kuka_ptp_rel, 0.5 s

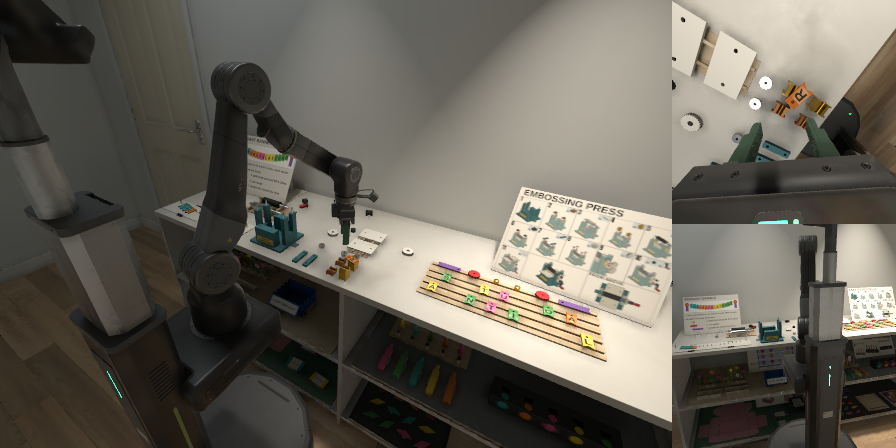R joints 16 27 96 0 57 39, 451 -176 124, 0 0 -100, -82 -58 0, 58. Torso joints 401. Base. Camera -312 -596 654, 75 45 -49, 52 -86 1

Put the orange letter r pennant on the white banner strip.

PTP_REL {A1 2.16, A2 1.49, A3 0.53, A4 0.16, A5 -1.92, A6 -21.12}
